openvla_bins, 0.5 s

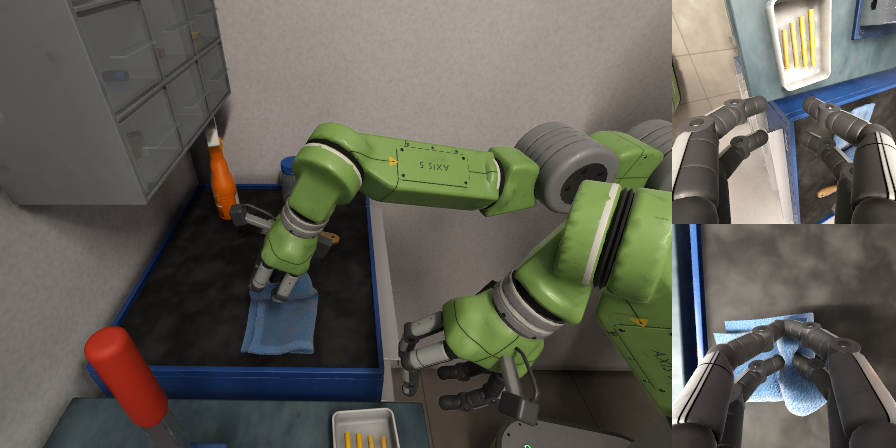R -110 96 580, -42 65 63, 5 -67 74, 0, tips 18 -4 147, 18 6 148, -18 13 148, -18 -7 146. L 110 182 430, -38 68 63, -91 -39 -13, 31, tips 18 24 146, 18 -23 146, -18 -23 145, -18 23 146. Camera 502, -1 -79 -61

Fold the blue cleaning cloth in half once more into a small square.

131 101 169 119 125 128 0 128 128 128 128 128 128 128 128 128 128 128 128 107 119 143 98 169 167 70 128 130 129 128 125 129 128 125 129 128 131 129
